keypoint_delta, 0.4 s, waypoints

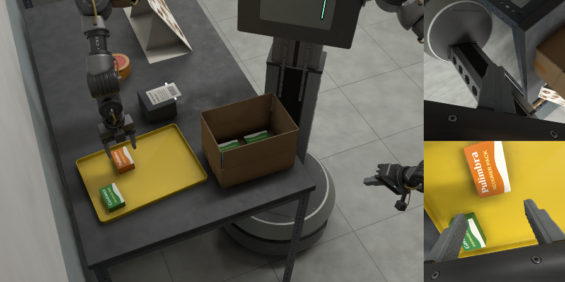R -320 1278 1039, 2 100 -5, 90 0 44, 74. L 470 1314 926, -54 72 43, -75 -65 15, 0. Base. Camera 1397, -1 77 64, 100 2 0

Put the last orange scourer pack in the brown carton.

R484561530500501500500501501 L500500500 B500500500
